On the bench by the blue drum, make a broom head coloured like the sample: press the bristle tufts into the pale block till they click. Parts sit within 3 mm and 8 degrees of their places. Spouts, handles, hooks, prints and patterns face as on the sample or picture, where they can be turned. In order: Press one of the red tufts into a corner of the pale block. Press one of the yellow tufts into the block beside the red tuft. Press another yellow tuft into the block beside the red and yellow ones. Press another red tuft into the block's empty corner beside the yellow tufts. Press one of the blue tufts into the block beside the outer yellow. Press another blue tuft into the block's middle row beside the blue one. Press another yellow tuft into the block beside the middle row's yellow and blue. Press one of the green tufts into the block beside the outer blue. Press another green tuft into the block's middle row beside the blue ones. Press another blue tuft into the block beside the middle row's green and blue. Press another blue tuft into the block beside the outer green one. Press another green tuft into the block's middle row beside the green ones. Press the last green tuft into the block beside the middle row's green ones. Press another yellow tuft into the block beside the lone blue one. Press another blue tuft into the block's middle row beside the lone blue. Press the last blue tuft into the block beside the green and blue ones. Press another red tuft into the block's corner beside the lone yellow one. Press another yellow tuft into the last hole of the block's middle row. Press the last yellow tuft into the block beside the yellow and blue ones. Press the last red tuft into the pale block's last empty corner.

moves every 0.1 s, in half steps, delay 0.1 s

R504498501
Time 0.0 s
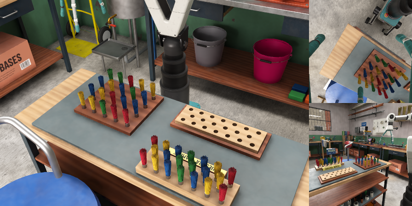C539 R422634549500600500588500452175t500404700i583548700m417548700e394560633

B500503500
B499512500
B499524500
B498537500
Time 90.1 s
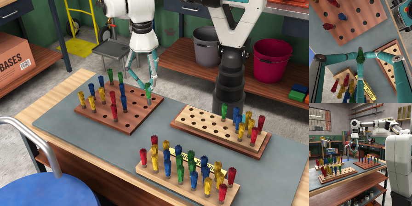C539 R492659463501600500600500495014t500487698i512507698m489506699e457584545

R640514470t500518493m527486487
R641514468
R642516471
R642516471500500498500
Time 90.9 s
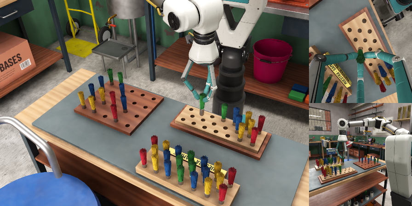C539 R535665453502600500600498495014t500487698i512507699m489506699e479582522

R602540479
R572542486e542518463
R546538493e525516476
R523526496e511514486
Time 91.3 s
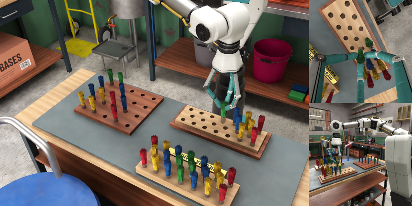C539 R548671450502600500600498495014t500487698i512507699m489506699e487585515

Re501510494
R504506501
hold
hold
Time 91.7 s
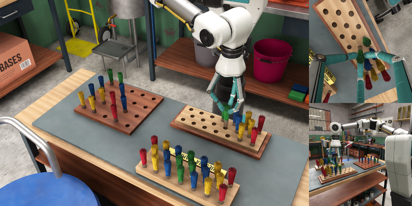C539 R549674450503600500600497495014t500487698i512507699m489506699e487586515

R502498500
hold
R502502500
R502506500
R502512500
R502516500
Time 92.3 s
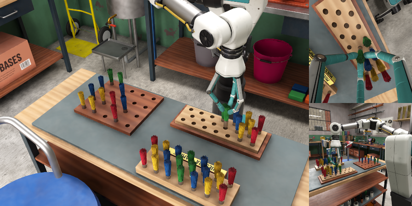C539 R549674450503600500600497495014t500487698i512507699m489506699e487586514

R504522501
R504528501
R504528501
R502528500
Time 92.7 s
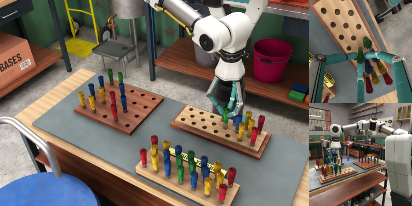C539 R549677450503600500600497495014t500487698i512507699m489506699e487587514

R502524500
R502526500
R502524500
Rm525485488
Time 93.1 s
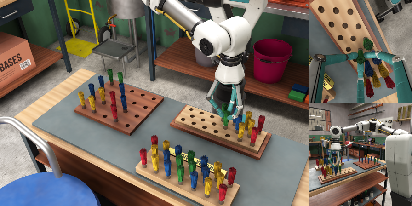C539 R549680449503600499600497495013t500487697i512508698m489507698e487589513

hold
hold
R502510500t500509497i487492495m513492495
R502500500t500501500i500500501m501500500
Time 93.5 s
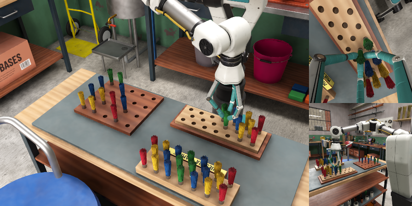C539 R550680449503600499600497495013t500487697i511507698m489506698e487589513

R502498500t500499500i501500500m500501500
R502498502t500498500i501500500m499501500
R504494503t500498500i501500500m499500500
R504486503t500498500i501501500m498501500
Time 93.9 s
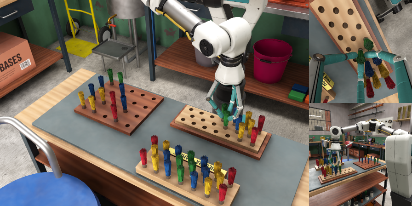C539 R549680449503600500600497495019t500485697i514509698m487508698e487589513

R504474503
R500462502t500500499
R489446506t500498501i502501500m497501500
R469438512t500497502i503501501m497502501
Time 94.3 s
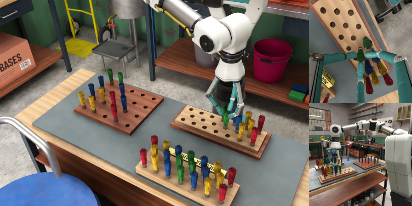C539 R549676450503600500600497495021t500484697i515509699m485509699e487588514

R434448524t500496502
R401466536m498501501
R377484543502500502500t500498500i501500500e415492569
R366494547e412498574
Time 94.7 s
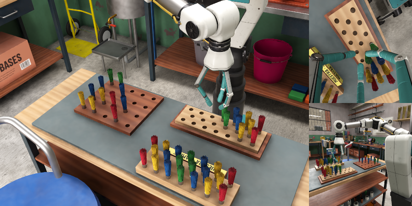C539 R536669454503600499600497495028t500480699i517510699m482510700e477584523

R366496549
R366498549
R366498549
R364500549
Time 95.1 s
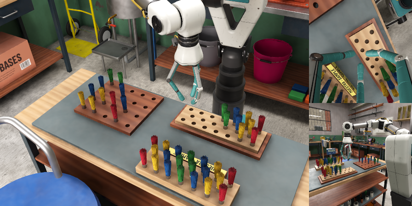C539 R517669461502600500600498495029t500479699i518510699m482510700e467584532

R364498549
R366498549500500502500
R366498549e445516585
R366498547501500504500
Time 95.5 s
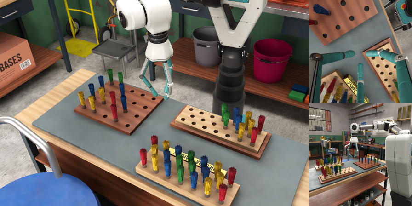C539 R493669469502600499600498495029t500479699i518510699m482510700e453587550

R364498547
R366500547
R379510544
R399518537
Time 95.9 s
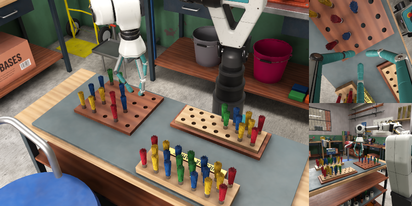C539 R471669476501600500600499495029t500479699i518510699m482510700e446590562

R434528526
R464532515
R487524506
R498514502
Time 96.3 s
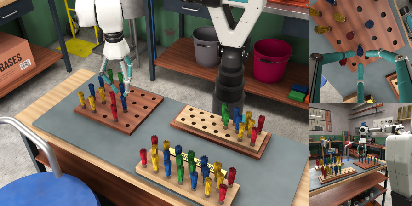C539 R462673480501600500600499495029t500479699i518510699m482510700e444593566

R502504500500500502500
hold
hold
hold
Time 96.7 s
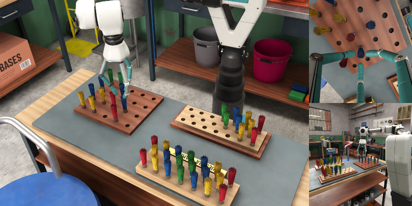C539 R462675480500600500600500495029t500479699i518510699m482510700e443594567

R504508503
R504520503
R502530502
R502532502t500501501i498499500m503499500e496512501
R502528502t500507501i496498500m504497500e498506500
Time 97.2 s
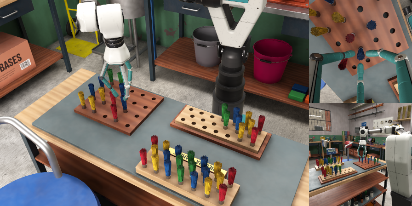C539 R462678480500600500600500495029t500479699i518510699m482510700e443595566

R504518501t500504500m504497500e498506500
R504510501t500506500i496498500m504497500
R504504501t500504500i496498500m504498500
Rt500505498i494497498m506497498
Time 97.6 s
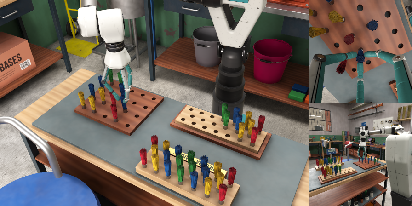C539 R462681480500600500600500496018t500485700i514508699m486507700e443596566

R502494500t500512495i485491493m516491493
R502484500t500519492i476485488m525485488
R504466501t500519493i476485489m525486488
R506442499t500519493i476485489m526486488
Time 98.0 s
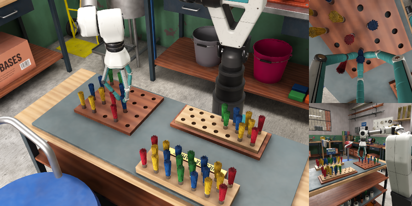C539 R462681480500600500600500495014t500487698i512507698m488506699e443596566

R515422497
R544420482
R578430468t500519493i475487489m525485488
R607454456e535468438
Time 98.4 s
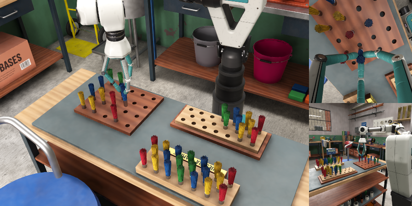C539 R467669478500600500600500496013t500488698i513505698m490508699e445591564

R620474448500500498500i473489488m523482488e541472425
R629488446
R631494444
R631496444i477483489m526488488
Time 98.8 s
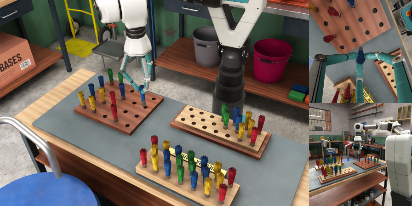C539 R486666469500600500600500496014t500488698i507511698m486502699e452586551

R631498444498500498500i482480490m529492488
R633498445t500512496i493483495m524499492
R631500444i493482495m524500492e565492419
R631498444i491482494e573490419
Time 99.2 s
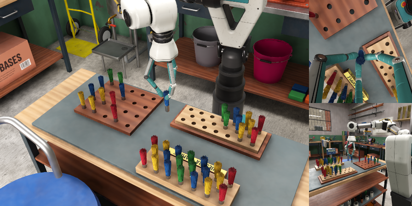C539 R506666460501600500600499496014t500488698i514507699m490507698e462584538

R631498444498500498500i481487492m517492493
R631498444i475493491m510489495
R631500444i472496490m508487495
R631502446500500498500
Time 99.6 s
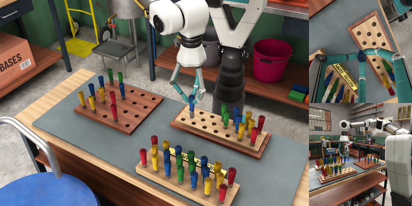C539 R523666452502600500600498496014t500488698i517504699m493508698e472583528

R629506446t500513495i475491490m514488493
R617518452i481487492m520491492
R598532460t500514495i484485492m524493491
R569538473i483484492
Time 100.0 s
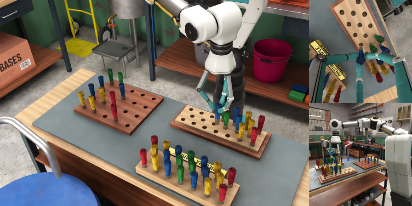C539 R544668443502600501600498496014t500488698i511509698m487505699e489586513

R544536484i481484491m524492491
Rt500515495
R511512498i477486489m522489490
R504504501498500500500i475487489
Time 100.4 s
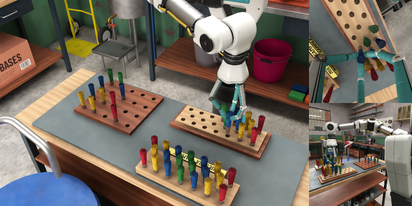C539 R549673440503600500600497496014t500488698i514507699m490507698e493589510

hold
hold
hold
R504502501t500516494i474486488m523488490
R504508501t500517494
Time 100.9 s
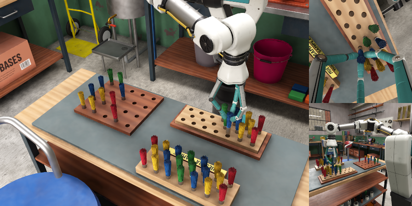C539 R550673440503600500600497496014t500488698i513507699m489507698e492589510

R504514501i473485487m524488489
R502520500
R502524500t500518494i472485487m525487489
R504528501
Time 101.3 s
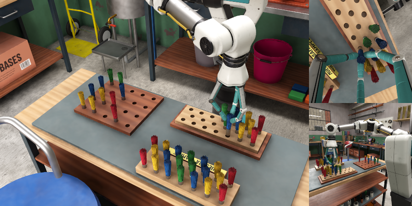C539 R550676440503600500600497496013t500488698i513507699m489507698e492590510

R504528501
R504526501
R502524500
R502524502
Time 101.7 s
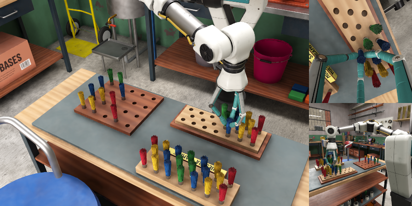C539 R550680440503600499600497495013t500488698i513507699m489507698e492592509

R502526500
hold
R502522500t500519493i475485489m524486489
hold
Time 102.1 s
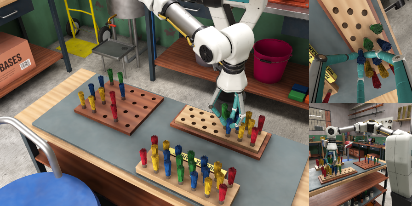C539 R550680440503600499600497495013t500488698i513507698m489507698e492592509

hold
R502510502t500509497i487492495m512493495
R502502502t500499500i499500500m500500501
R504498503i501500500m499500500
